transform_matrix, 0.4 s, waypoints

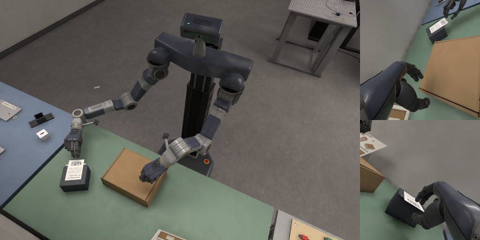R 630 -402 85, 65 40 -64, 55 33 77, 28, tips 15 25 124, 24 68 126, 7 68 125, -10 40 66, -21 39 59. L 594 40 183, 0 0 -100, -71 71 0, 50, tips 15 -14 125, 24 -79 126, 6 -79 125, -10 -40 66, -21 -39 59. Base. Camera 1011 306 1174, -61 -23 -76, -43 90 7
right matrix: -0.523 0.551 0.650 0.630 0.852 0.333 0.403 -0.402 0.006 0.765 -0.644 0.085; gripper: 0.028; thumb: 0.015 0.025 0.124; index: 0.024 0.068 0.126; middle: 0.007 0.068 0.125; ring: -0.010 0.040 0.066; little: -0.021 0.039 0.059
left matrix: -0.706 -0.708 0.002 0.594 -0.708 0.706 -0.004 0.040 0.001 -0.004 -1.000 0.183; gripper: 0.050; thumb: 0.015 -0.014 0.125; index: 0.024 -0.079 0.126; middle: 0.006 -0.079 0.125; ring: -0.010 -0.040 0.066; little: -0.021 -0.039 0.059
base: 0.000 0.000 0.000

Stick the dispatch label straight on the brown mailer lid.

right matrix: -0.522 0.551 0.651 0.656 0.853 0.335 0.401 -0.386 0.003 0.765 -0.644 0.079; middle: 0.006 0.068 0.125
left matrix: -0.706 -0.708 0.002 0.593 -0.708 0.706 -0.004 0.040 0.001 -0.004 -1.000 0.183; thumb: 0.014 -0.015 0.125; index: 0.023 -0.079 0.126; middle: 0.006 -0.080 0.125; little: -0.022 -0.039 0.059
